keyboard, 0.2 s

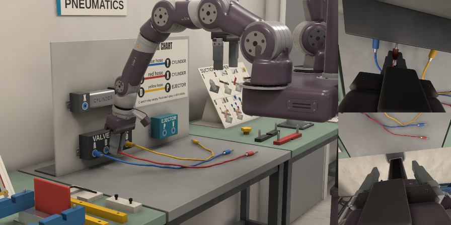R 177 142 1594, 0 100 0, 54 0 84, 94. L -174 421 1616, -20 97 16, 60 -1 80, 14. Base. Camera 488, 0 18 98, 100 0 0

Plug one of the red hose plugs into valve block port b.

L> a6 w6 x14
